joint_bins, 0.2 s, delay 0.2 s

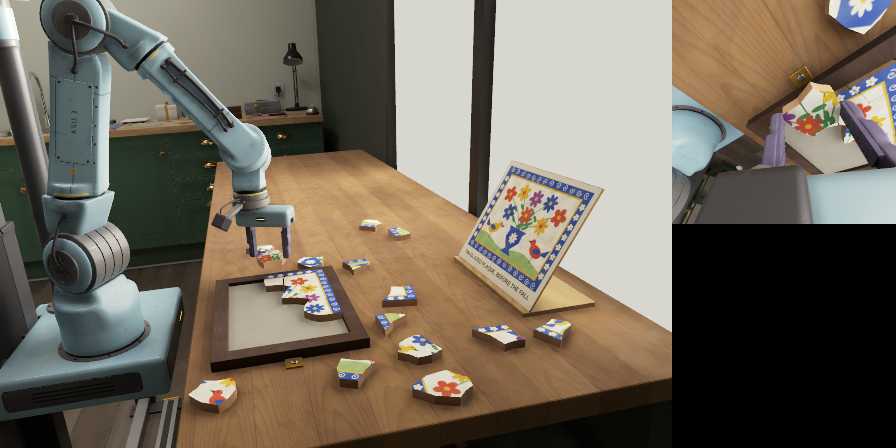R joints 28 6 25 136 -16 45 -77, 369 -23 66, 0 0 -100, 91 -41 0, 56. Torso joints 375. Base. Camera 358 -933 397, 18 94 -30, 98 -20 -5

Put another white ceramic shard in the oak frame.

127 135 113 118 129 132 184 165 128 128 128 128
